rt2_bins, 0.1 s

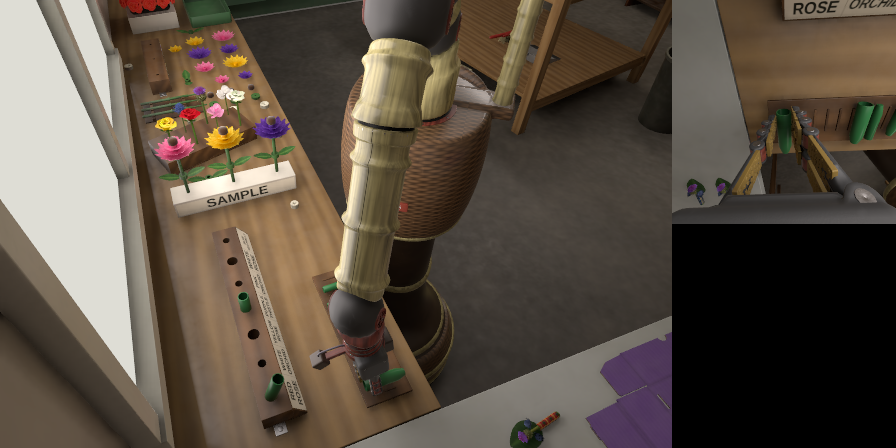R 620 51 902, -9 12 -99, -79 -62 0, 23. Base. Camera 1019 100 1772, -65 -20 -73, -30 96 0

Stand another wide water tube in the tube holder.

0 128 123 136 116 119 125 219 128 128 128
